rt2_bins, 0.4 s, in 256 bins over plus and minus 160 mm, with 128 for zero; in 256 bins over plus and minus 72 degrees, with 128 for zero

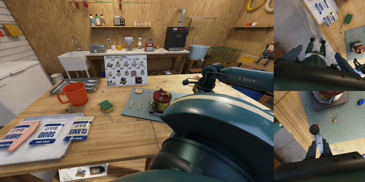R 100 -550 134, 0 1 -100, 50 -87 -1, 22. L 352 20 513, 0 0 -100, 0 -100 0, 110. Base. Head -47 35. Camera 89 -65 494, 55 -60 -57, -74 -68 0

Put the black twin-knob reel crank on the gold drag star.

0 185 132 167 128 128 127 223 128 128 128 128 128 128 0 128 128 128 128 128
